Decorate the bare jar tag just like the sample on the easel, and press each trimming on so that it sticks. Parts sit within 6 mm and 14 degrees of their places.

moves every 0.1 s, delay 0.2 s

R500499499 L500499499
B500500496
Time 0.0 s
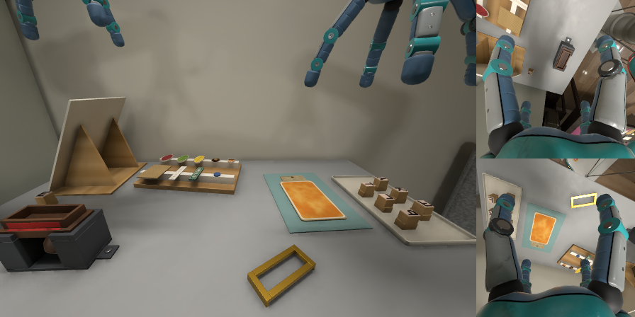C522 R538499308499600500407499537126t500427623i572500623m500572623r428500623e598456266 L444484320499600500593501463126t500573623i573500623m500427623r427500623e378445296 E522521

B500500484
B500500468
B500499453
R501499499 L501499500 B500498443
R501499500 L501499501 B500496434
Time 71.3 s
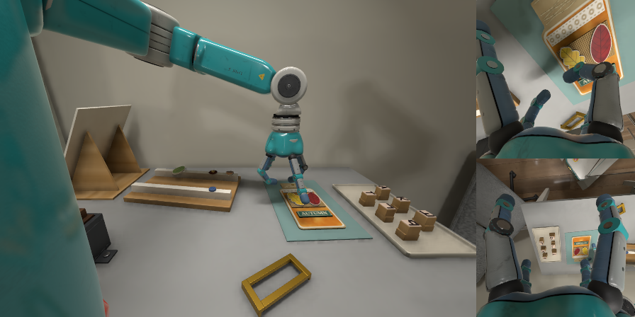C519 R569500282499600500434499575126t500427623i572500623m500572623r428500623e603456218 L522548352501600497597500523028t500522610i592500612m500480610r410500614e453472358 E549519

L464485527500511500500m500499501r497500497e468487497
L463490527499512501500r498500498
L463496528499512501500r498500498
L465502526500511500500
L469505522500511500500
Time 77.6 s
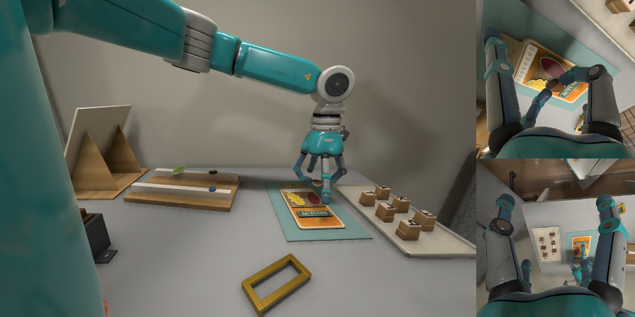C519 R569500282499600500434499575126t500427623i572500623m500572623r428500623e603456218 L546550349500600496598500481019t500516611i583500619m500483611r421500620e476478353 E549519

L498509499
L498518498499501501500
L498518498
L499514499
L499509500
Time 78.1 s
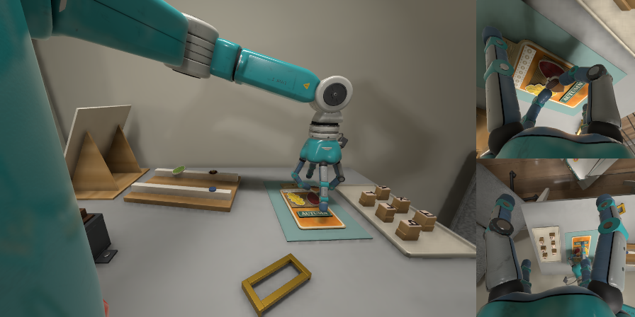C520 R569500282499600500434499575126t500427623i572500623m500572623r428500623e603456218 L545556348499600495598500481019t500516611i585500617m500483611r421500621e477481353 E549519

L499506500i501500499m500504498
L499503499t500499499m500501499
Lt500501500i501500500m500499500
Lt500503500i501500499m500498500
Lt500504500m500496500
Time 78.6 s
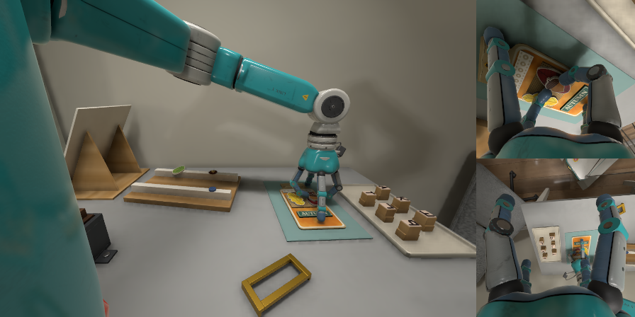C519 R569500282499600500434499575126t500427623i572500623m500572623r428500623e603456218 L545560349499600495598500481019t500516611i584500618m500483611r421500621e477483353 E549519

Lt500504500i506500495m500497500r492500495
Li509500493r489500493
Li509500493r489500493
Li507500495r490500493
Li505500496r492500494
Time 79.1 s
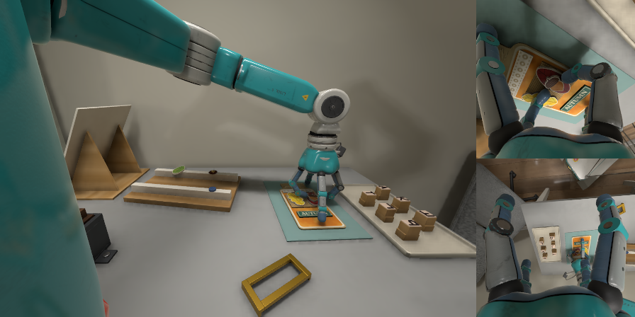C519 R569500282499600500434499575126t500427623i572500623m500572623r428500623e603456218 L545560349499600495598500481027t500520611i591500612m500480611r413500615e477483353 E549519

Lr494500495
hold
Li501500499
L500498500i502500498
L500494500
L501491499
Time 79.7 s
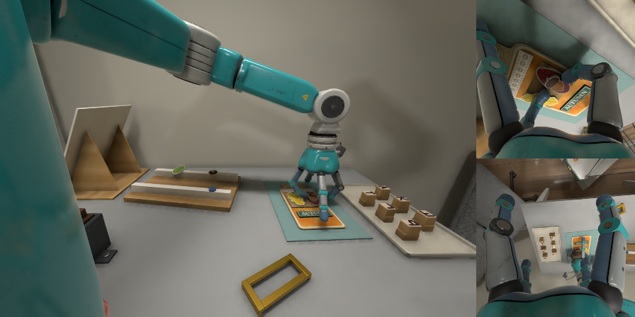C519 R569500282499600500434499575126t500427623i572500623m500572623r428500623e603456218 L545560349499600495598500481028t500520611i594500610m500480611r404500609e477483353 E549519

L508492497
L515497494501500500500i503500497
L512502495
L504505498
L500505500i502500498
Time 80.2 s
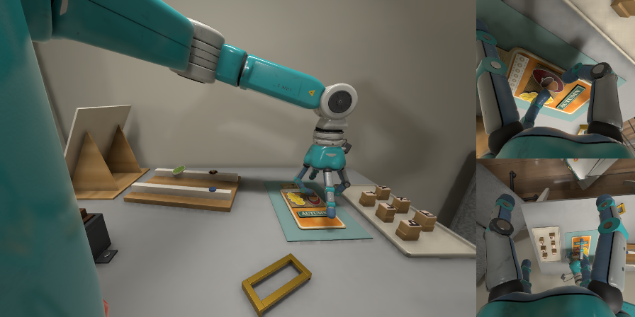C519 R569500282499600500434499575126t500427623i572500623m500572623r428500623e603456218 L549558348499600496598500481028t500520611i594500610m500480611r404500609e480483351 E549519

L499504500
hold
hold
Lm500500502
L500501499
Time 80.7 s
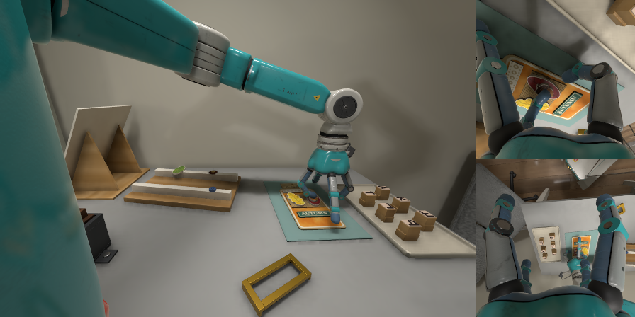C519 R569500282499600500434499575126t500427623i572500623m500572623r428500623e603456218 L550560348499600496598501481027t500520611i594500611m500480610r404500609e482484351 E549519

Lm500499503
hold
L499500499t500503500m500495503
L497492500
L493482502m500494503e492486504
L484473506m500497500
L473470510m500500499
L464474514
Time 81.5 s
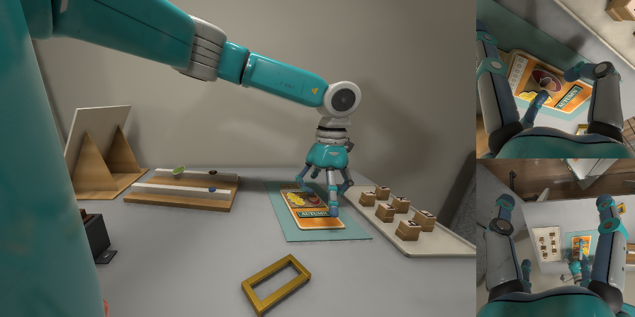C519 R569500282499600500434499575126t500427623i572500623m500572623r428500623e603457218 L547554349499600496598500481035t500523611i594500611m500475613r404500609e478480352 E549519

L459478517499499500500i503500497m500501499
L455483518
L454487518499499500500i502500498
L453490518
L453493518
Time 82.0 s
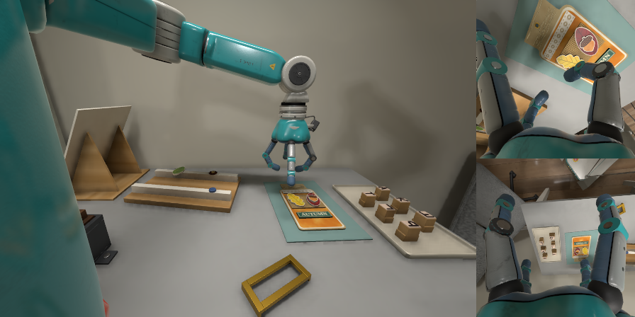C519 R569500282499600500434499575126t500427623i572500623m500572623r428500623e603457218 L525544357500600495598500482034t500524611i594500611m500476611r404500609e455472357 E549519

L453495518499499501500
L453496519i502500498
L452499519
L453501518499500500500
L457503517499499500500i502500498
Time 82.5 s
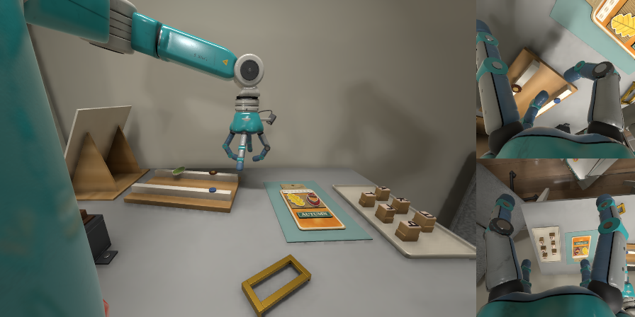C519 R569500282499600500434499575126t500427623i572500623m500572623r428500623e603457218 L499542367499600494599500483034t500524611i593500612m500476611r404500609e432468355 E549519

L462505515
L470508511i502500498
L480509507i504500496
L490506504
hold
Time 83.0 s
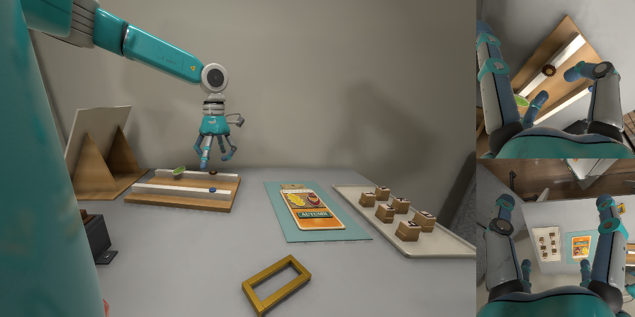C519 R569500282499600500434499575126t500427623i572500623m500572623r428500623e603457218 L482546374499600493599500484034t500524611i592500613m500476611r404500609e421466352 E549519

hold
hold
L500507499499499500500
L501515498499499501500
L500517499e507504503
L500515499500500500500
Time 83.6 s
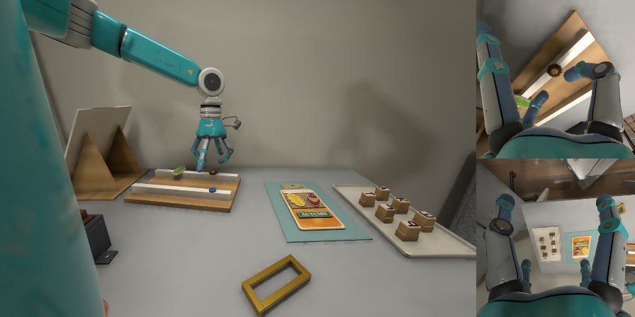C519 R569500282499600500434499575126t500427623i572500623m500572623r428500623e603457218 L481549375499600492599500485034t500524611i592500612m500476611r404500609e421468352 E549519

L500511499
L499508499
L499504499
hold
hold
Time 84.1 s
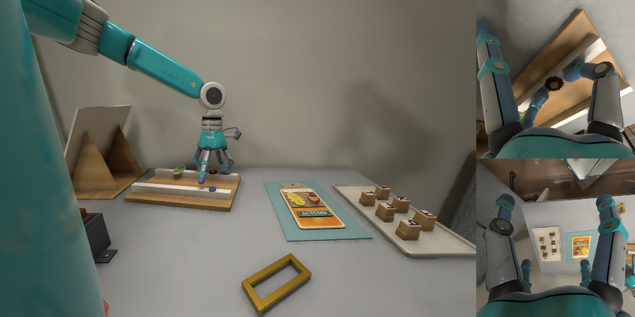C519 R569500282499600500434499575126t500427623i572500623m500572623r428500623e603456218 L481555374498600492599500485034t500524611i592500612m500476611r404500609e423469353 E549519

Lt500497501m500503501
Lt500496501m500504501
Lm500504501
Lt500496500m500505500
Lt500497500m500505500
Lt500497500m500499500
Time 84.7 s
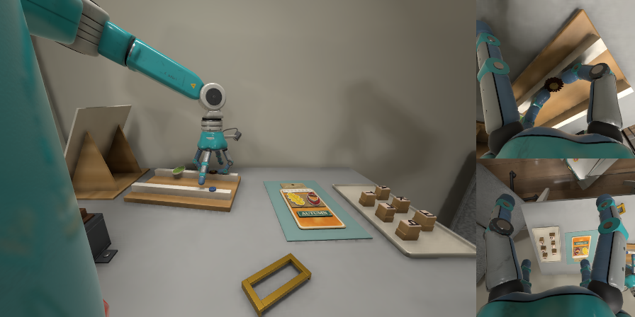C519 R569500282499600500434499575126t500427623i572500623m500572623r428500623e603456218 L481555374499600492599500485026t500519611i592500612m500480611r404500609e423469353 E549519

Lt500500499m500502499
Lt500497497i502500498m500507496r503500503
Lt500495496i499500501m500512493r505500504
Lt500494496i497500503m500512493r505500504
Lt500493496i496500503r505500504
Li496500503r505500504
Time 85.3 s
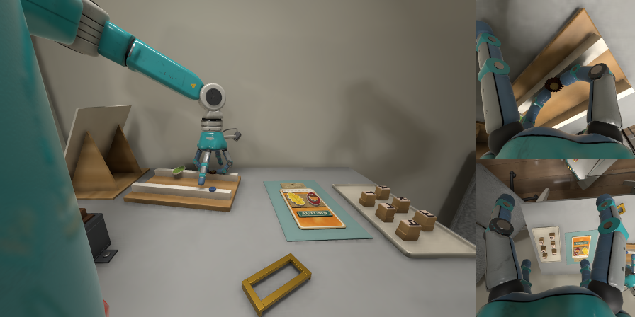C519 R569500282499600500434499575126t500427623i572500623m500572623r428500623e603456218 L481556374499600492599500485022t500518610i591500613m500482610r406500610e423469353 E549519

Li496500503m500512493r505500504
Lr506500504
L500499500r506500504
L500496500
L500491500r505500503
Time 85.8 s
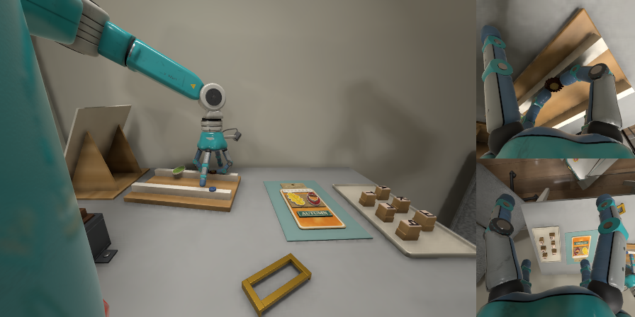C519 R569500282499600500434499575126t500427623i572500623m500572623r428500623e603456218 L481556374499600492599500485022t500517610i585500617m500482610r415500617e423469353 E549519

L500487500
L499485500
L499490499
hold
hold
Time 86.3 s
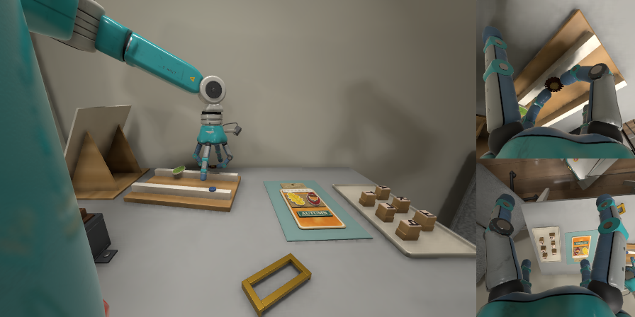C519 R569500282499600500434499575126t500427623i572500623m500572623r428500623e603456218 L481551374499600492599500485022t500517610i585500618m500482610r420500620e422467352 E549519

hold
L506490497t500495497m500510495r501500500
L514482493500499500500t500496498m500508497
L525481487501498500500t500497498m500506497r502500501
L535484482501498500500m500505497r503500501
L543488477502497499500t500498499m500505498
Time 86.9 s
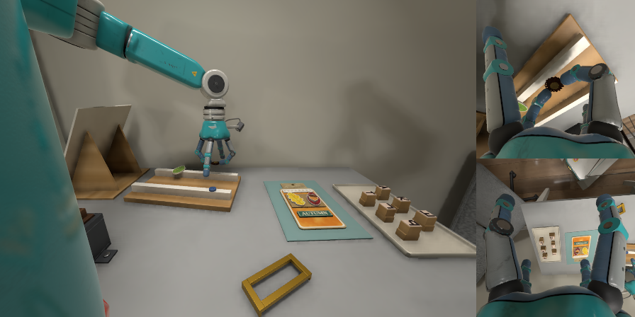C519 R569500282499600500434499575126t500427623i572500623m500572623r428500623e603456218 L485546372499600492599500486022t500518611i585500618m500482611r421500620e424466353 E549519

L546492475503495499500i501500499m500504498r501500500
L548495475503495500500i502500499r498500499e540504508
L548497475502495500500r496500498e543503506
L548501475503495499500i503500498r496500498e544506504
L547504475503495499500i503500498r496500498e545508501
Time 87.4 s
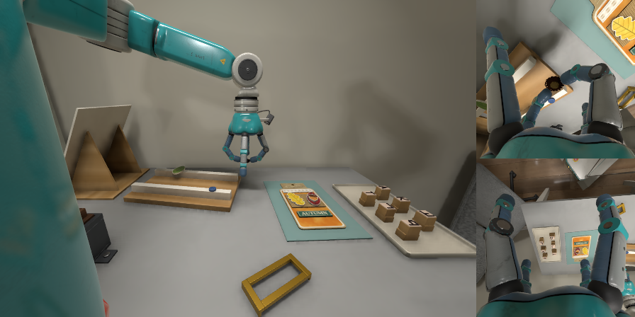C519 R569500282499600500434499575126t500427623i572500623m500572623r428500623e603457218 L509542361499600497600501493022t500518611i585500618m500483611r423500621e443468357 E549519

L543508477503495499500r497500498e545508498
L537511480503495500500r497500499
L526513485502496500500i501500499r498500499
L515514490502497499500i501500499r498500499
L506509495501498499500m500503499
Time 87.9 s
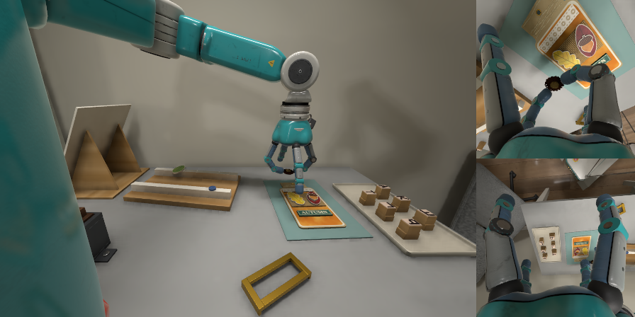C520 R569499282499600500434499575126t500427623i572500623m500572623r428500623e602456218 L532546349499600502600500502022t500518611i588500615m500483611r417500618e465472356 E549519

hold
L500499500
hold
L499501499
L498509499
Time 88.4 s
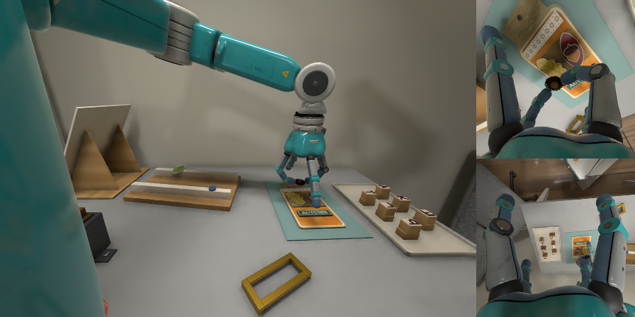C519 R569499282499600500434499575126t500427623i572500623m500572623r428500623e603456218 L535549348500600503600500505022t500518611i586500617m500482611r416500618e467474356 E549519

L497517498
L498518498i504500497r499500499
L499514499r498500499
L499510500i505500497
L499506500499500500500i503500498m500503499
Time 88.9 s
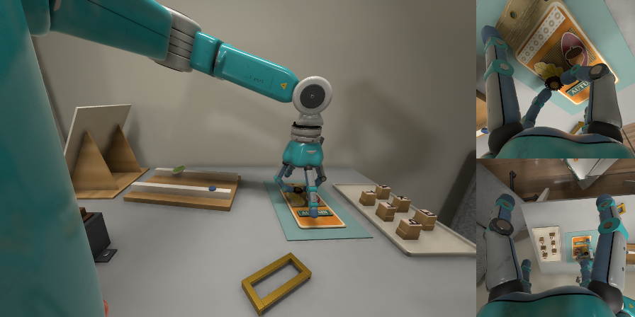C519 R569499282499600500434499575126t500427623i572500623m500572623r428500623e603456218 L535557347500600503600500505022t500518611i586500617m500482611r416500617e468478356 E549519

Lt500499500i501500500m500501500r501500500
L500499499500500500500t500501500i498500502m500499500r502500501
Lt500503500m500498500
Lt500503500m500497500
hold
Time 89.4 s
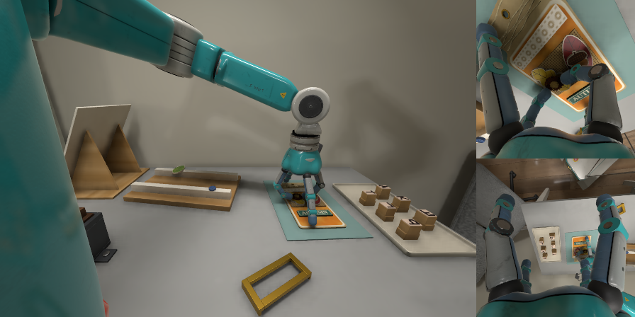C519 R569499282499600500434499575126t500427623i572500623m500572623r428500623e603456218 L535559347500600502600500505023t500518611i588500615m500482612r415500617e468479356 E549519

Li505500496r494500496
Lt500501500i508500494r491500494
Li506500495r491500493
Lr493500495
Li505500496
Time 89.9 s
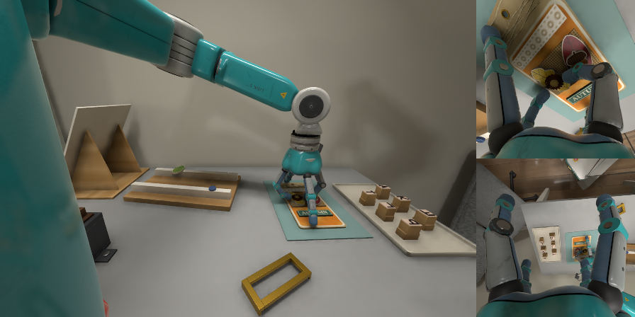C519 R569499282499600500434499575126t500427623i572500623m500572623r428500623e603456218 L535559347500600502600500505029t500521611i587500616m500479612r411500615e468479356 E549519

Li506500495r497500497
hold
Lr499500499
L499494499
L497490499i502500498
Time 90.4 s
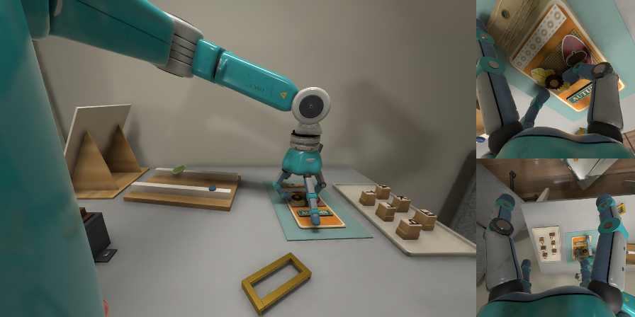C519 R569499282499600500434499575126t500427623i572500623m500572623r428500623e603456218 L535559347500600502600500505029t500522611i595500610m500479612r405500609e468479356 E549519

L489491500501500500500
L482496501
L485502500501500500500
L494505500
L499506500
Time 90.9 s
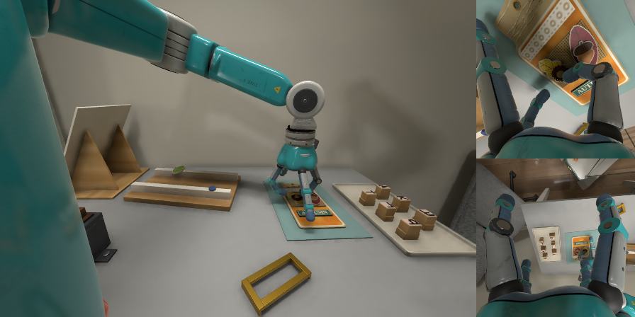C519 R569499282499600500434499575126t500427623i572500623m500572623r428500623e603456218 L531557348500600503600500505029t500522611i595500610m500479612r404500608e464477356 E549519

L500504499
L499502499
hold
Lt500501502
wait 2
L497492499500498501500t500501501i501500499m500503498
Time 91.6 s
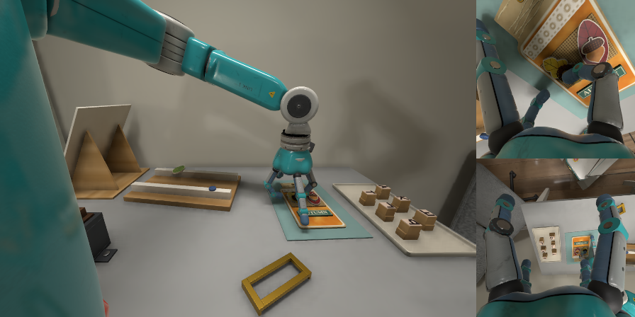C519 R569499282499600500434499575126t500427623i572500623m500572623r428500623e603456218 L530559348500600504600499505029t500521610i595500610m500479612r404500608e464478357 E549519

L494482500500496501500t500499500i499500500m500505497r504500503
L488472500501490500500t500498499i498500502r505500504
L480468500501483500500i498500502r505500504
L470470501502475501500t500500501i504500496m500499501r498500498
L463475501502469501500t500499500i503500498m500501500r499500500
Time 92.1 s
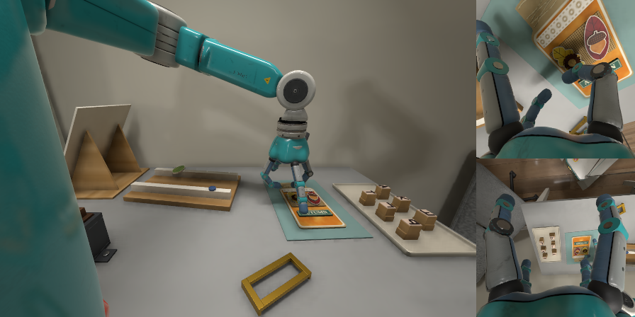C519 R569499282499600500434499575126t500427623i572500623m500572623r428500623e603456218 L524549348499600505598500520023t500520610i592500613m500483609r408500612e458472357 E549519

L458481501502467501500t500499501i503500497m500498502r496500497e465482498
L455486501502466502500i503500497
L454492501501466502500i503500497
L454497501501466502500
L457501501501466503500
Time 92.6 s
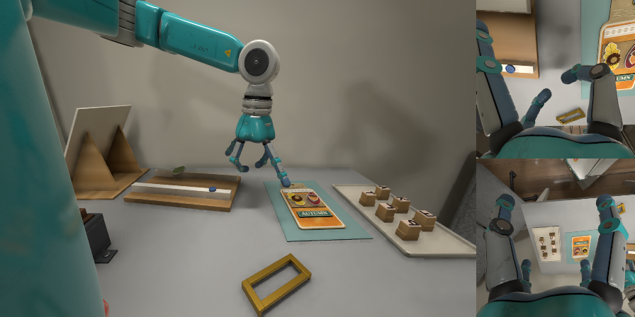C519 R569500282499600500434499575126t500427623i572500623m500572623r428500623e603457218 L502541348494600506569500572024t500519611i595500609m500482611r404500609e438464356 E549519

L462505500501467503500m500499500
L473509500501471502500
L482511501500476502500
L491507501500486501500
hold
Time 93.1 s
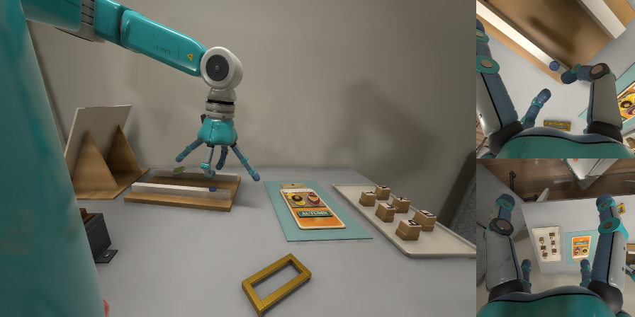C519 R569500282499600500434499575126t500427623i572500623m500572623r428500623e603456218 L485545349487599502519500598025t500519611i596500608m500481611r404500609e425464353 E549519

hold
hold
L500507500500500500500
L500516501
L500518500
L500514500e507504503
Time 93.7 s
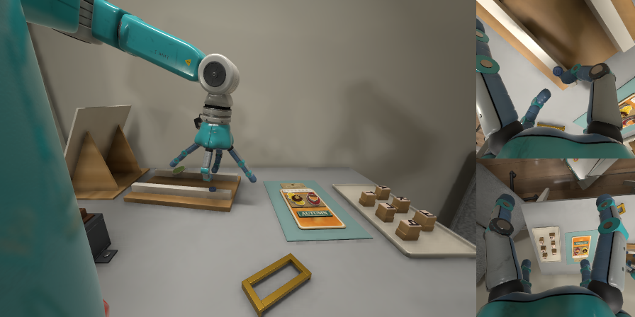C519 R569500282499600500434499575126t500427623i572500623m500572623r428500623e603456218 L484548349487599502515500599025t500519611i596500608m500481611r404500609e426466353 E549519

L499511499
L499508499
L499505499
hold
hold
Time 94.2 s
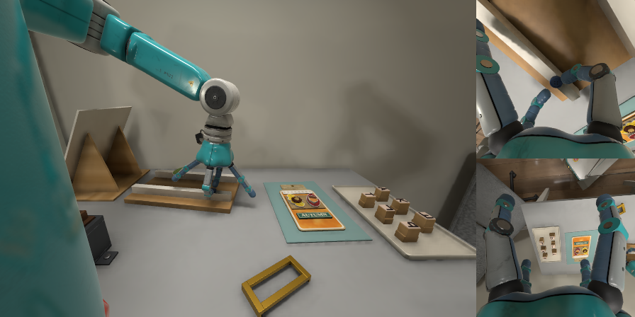C519 R569501282499600500434499575126t500427623i572500623m500572623r428500623e603457218 L484556349487599502515500599025t500519611i596500608m500481611r404500609e428468354 E549519

Lt500496500m500504500
Lt500495500m500505500
Lt500495500
Lt500496500m500505500
Lt500501500m500505500
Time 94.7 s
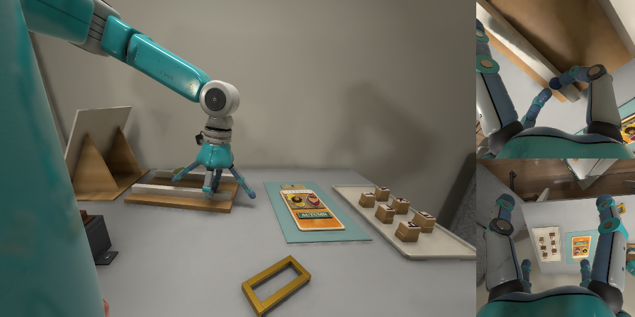C519 R569501282499600500434499575126t500427623i572500623m500572623r428500623e603457218 L484556349487599502515500599018t500515611i596500608m500484611r404500609e428469354 E549519

Lt500500499m500503500
Lt500497498i499500501m500503498r501500500
Lt500495497i497500503m500503496r502500502
Lt500495498i496500504m500504497r504500504
Li495500504r504500504
Lt500495498m500505497
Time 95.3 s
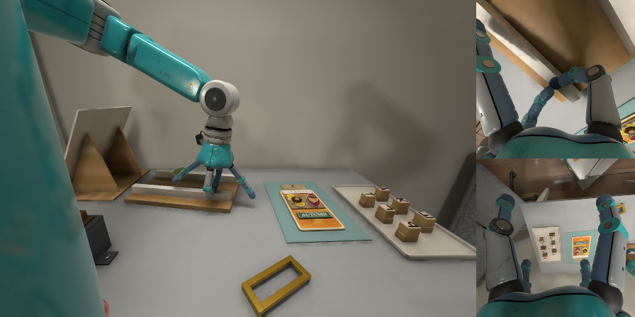C519 R569501282499600500434499575126t500427623i572500623m500572623r428500623e603457218 L484556349487599502515500599013t500514611i595500609m500487610r405500610e428469354 E549519

Lt500495497i497500502m500506496
L500498499t500494497i495500503m500507496r502500501
L500495499t500494496i494500504m500508495r502500501
L500491500t500493496m500509494r502500501
L499487500t500493495i495500503m500511493r501500500
